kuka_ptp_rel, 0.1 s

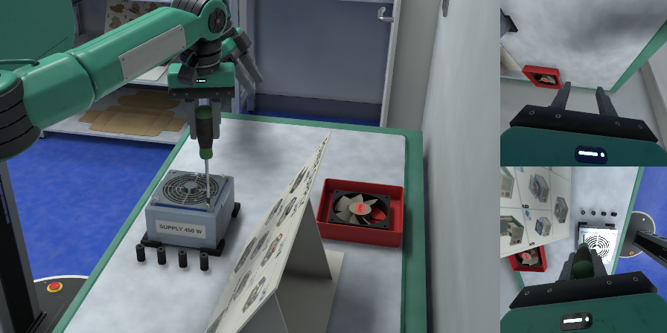R joints 97 43 -87 107 -83 96 140, 557 -187 266, 1 0 -100, -97 -24 -1, 29. L joints 93 51 -97 128 54 -76 78, 564 183 202, 57 -5 -82, 8 100 0, 50. Torso joints 677. Base. Camera 859 -1146 795, -19 84 -52, 98 22 0

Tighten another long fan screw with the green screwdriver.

R: PTP_REL {A1 -0.49, A2 0.11, A3 0.65, A4 0.01, A5 -0.13, A6 0.30, A7 -11.39}
R: GRIP(0.0)
